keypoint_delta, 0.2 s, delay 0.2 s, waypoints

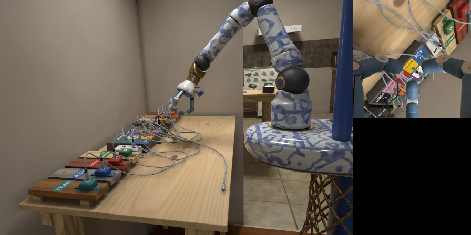R -20 226 1068, -53 81 -26, -83 -56 -5, 30, tips 0 -23 132, 20 12 132, -20 12 132. Base. Camera 395, -1 23 97, 100 6 0

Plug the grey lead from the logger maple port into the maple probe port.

R543518396519504489509504487t500500500i500500500m500500500 B500500500
